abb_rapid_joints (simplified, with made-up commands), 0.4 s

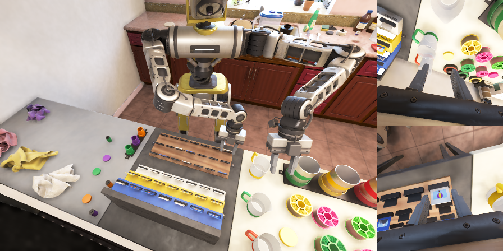R joints 76 -13 -110 81 -114 78 -63, 349 125 15, 22 -6 -97, 26 97 0, 46. L joints 97 58 -102 108 67 -65 56, 526 261 186, 49 0 -87, 0 100 0, 46. Torso joints 391. Base. Camera 794 -10 714, -64 -7 -76, -7 100 -3
T_ROB_R: MoveAbsJ [76.0,-13.3,-109.6,81.0,-113.7,77.9,-63.3], v10, fine, tool0;
T_ROB_R: g_MoveTo 46.2;
T_ROB_L: MoveAbsJ [96.7,58.2,-102.0,108.2,66.8,-65.0,56.3], v10, fine, tool0;
T_ROB_L: g_MoveTo 46.2;
Set_torso [391.5];
Set_base [0.0,0.0,0.0];

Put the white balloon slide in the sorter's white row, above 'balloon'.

T_ROB_R: MoveAbsJ [75.8,-13.3,-109.7,80.9,-113.8,77.7,-63.3], v10, fine, tool0;
Set_base [0.0,-0.1,0.0];
